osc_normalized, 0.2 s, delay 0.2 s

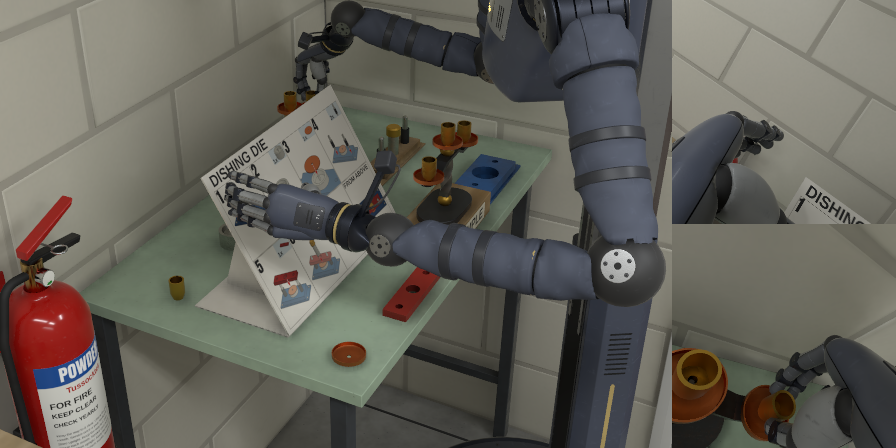R 391 -561 143, 0 0 -100, 62 -79 0, 19, tips 14 29 124, 24 63 126, 6 63 125, -10 41 58, -21 40 53. L 476 133 303, 36 -91 -18, -90 -29 -32, 96, tips 15 12 123, 21 -106 124, 4 -106 125, -13 -107 122, -28 -104 102. Base. Camera 447 1398 989, -4 -86 -51, -100 6 -2

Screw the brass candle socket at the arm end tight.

[-0.005, -0.001, 0.003, -0.005, -0.001, -0.046, 0.48, 0.003, -0.022, 0.000, 0.002, 0.014, 0.000, 0.000, 0.015, 0.002, 0.000, 0.000, 0.000, 0.000, 0.000, 0.000, 0.000, 0.000, 0.000, 0.000, 0.000, 0.000, -1.00, 0.000, 0.000, 0.000, 0.000, 0.000, 0.000, 0.000, 0.000, 0.000, 0.000, 0.000, 0.000, 0.000, 0.000, 0.000, 0.000, 0.000, 0.000]
